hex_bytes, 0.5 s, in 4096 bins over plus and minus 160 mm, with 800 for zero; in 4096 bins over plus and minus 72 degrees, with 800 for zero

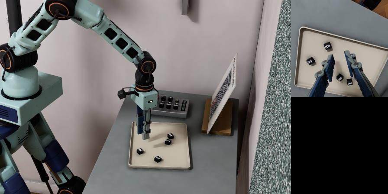R 20 993 1499, 1 100 0, -48 0 88, 30. Base. Camera 1067, 1 49 87, 100 -3 0

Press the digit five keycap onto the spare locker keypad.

9346DA8F58017FF777C85800800800
